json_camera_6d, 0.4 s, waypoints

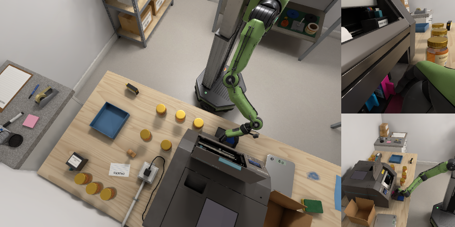R 353 202 1109, -16 86 49, -96 -26 13, 47, tips 15 16 125, 21 77 126, 4 78 126, -13 78 122. Base. Camera 1172, -2 -35 -94
{"arm": {"position": [0.353, 0.202, 1.109], "rotation": [-0.241, 0.448, -0.861, -0.957, -0.258, 0.134], "gripper": 0.047, "thumb": [0.015, 0.016, 0.125], "index": [0.021, 0.077, 0.126], "middle": [0.004, 0.078, 0.126], "ring": [-0.013, 0.078, 0.122]}, "base": [0.000, 0.000, 0.000]}

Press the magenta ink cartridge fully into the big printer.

{"arm": {"position": [0.343, 0.221, 1.101], "rotation": [-0.248, 0.446, -0.860, -0.958, -0.245, 0.149], "gripper": 0.047, "thumb": [0.015, 0.016, 0.125], "index": [0.021, 0.077, 0.126], "middle": [0.004, 0.078, 0.126], "ring": [-0.013, 0.078, 0.122]}, "base": [0.000, 0.000, -0.001]}
